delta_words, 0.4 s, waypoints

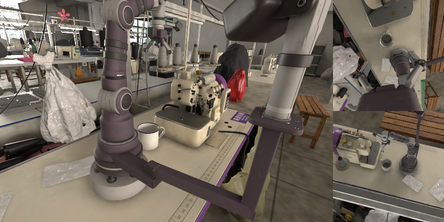R -28 65 594, 1 100 2, 80 0 -60, 89. Camera 391, 2 37 93, 100 -4 0

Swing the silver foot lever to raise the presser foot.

R right 49 down 24 away 18 tipaway 7 cw 10 tipright 5 close 55
